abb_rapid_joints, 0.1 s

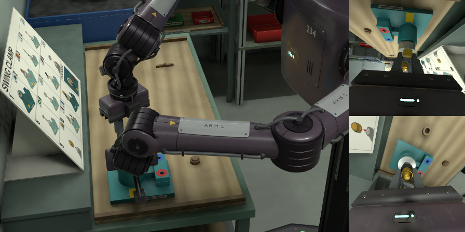R joints 116 2 -122 64 -74 36 42, 583 -33 165, 0 0 -100, -95 -31 0, 27. L joints 86 26 -86 58 -69 42 28, 595 28 145, -15 -75 -64, 98 -20 0, 22. Torso joints 727. Base. Camera 832 1047 1010, -26 -77 -58, -94 35 -3
T_ROB_R: MoveAbsJ [115.9,1.5,-121.9,63.7,-73.6,36.1,42.4], vmax, fine, tool0;
T_ROB_R: g_MoveTo 27.0;
T_ROB_L: MoveAbsJ [86.3,25.8,-85.6,58.2,-69.0,41.6,28.1], vmax, fine, tool0;
T_ROB_L: g_MoveTo 22.3;
Set_torso [726.8];
Set_base [0.0,0.0,0.0];

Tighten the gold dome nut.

T_ROB_R: MoveAbsJ [115.5,1.3,-121.4,63.0,-74.4,35.9,68.9], vmax, fine, tool0;
T_ROB_R: g_MoveTo 0.0;
T_ROB_L: MoveAbsJ [86.3,25.8,-85.7,58.1,-69.0,41.6,28.1], vmax, fine, tool0;
Set_base [0.0,0.1,0.0];
